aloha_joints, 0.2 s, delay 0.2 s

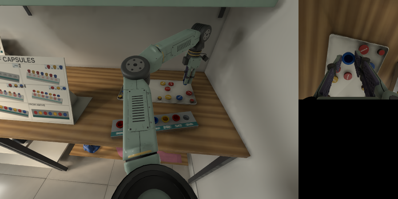R joints -21 108 86 68 75 100 26, 813 -161 879, 1 0 -100, -97 -24 -1, 34. Torso joints 515. Base. Head 6 45. Camera 237 9 1248, 71 8 -70, 11 -99 0
[-0.358, 1.892, 1.497, 1.190, 1.303, 1.748, 0.462, 0.29, 0.515, 0.000, 0.000, 0.000, 0.106, 0.777]

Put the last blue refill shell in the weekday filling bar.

[-0.578, 1.929, 1.385, 1.633, 1.198, 1.721, 0.212, 0.00, 0.515, 0.000, 0.000, 0.000, 0.106, 0.776]
